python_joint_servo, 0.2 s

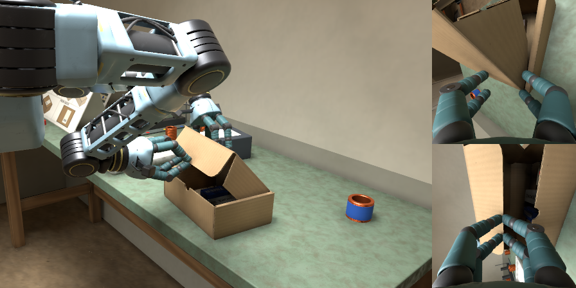R joints 87 -13 -134 111 17 -113 -38, 411 33 129, 98 0 -21, -21 0 -98, 0, tips 19 -9 130, 19 3 131, -19 4 131, -19 -8 130. L joints 51 33 -50 77 -92 77 119, 545 96 111, 0 -62 -79, -1 79 -62, 53, tips 19 36 131, 19 -32 130, -19 -32 131, -19 35 131. Torso joints 758. Base. Camera 12 -720 454, 52 79 -32, 84 -53 4
right.servo_j([1.523, -0.221, -2.344, 1.942, 0.292, -1.970, -0.670])
right.gripper.move(0.000)
right.move_thumb(0.019, -0.009, 0.130)
right.move_index(0.019, 0.003, 0.131)
right.move_middle(-0.019, 0.004, 0.131)
right.move_ring(-0.019, -0.008, 0.130)
left.servo_j([0.884, 0.568, -0.868, 1.346, -1.613, 1.342, 2.079])
left.gripper.move(0.053)
left.move_thumb(0.019, 0.036, 0.131)
left.move_index(0.019, -0.032, 0.130)
left.move_middle(-0.019, -0.032, 0.131)
left.move_ring(-0.019, 0.035, 0.131)
torso.move(0.758)
base.move(0.000, 0.000, 0.000)

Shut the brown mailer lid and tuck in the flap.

right.servo_j([1.526, -0.219, -2.344, 1.939, 0.290, -1.963, -0.671])
right.move_thumb(0.019, -0.004, 0.129)
right.move_index(0.019, -0.004, 0.127)
right.move_middle(-0.019, -0.004, 0.127)
right.move_ring(-0.019, -0.003, 0.128)
left.servo_j([0.896, 0.554, -0.891, 1.353, -1.650, 1.338, 2.107])
left.gripper.move(0.050)
left.move_thumb(0.019, 0.035, 0.131)
left.move_index(0.019, -0.031, 0.130)
left.move_middle(-0.019, -0.032, 0.130)
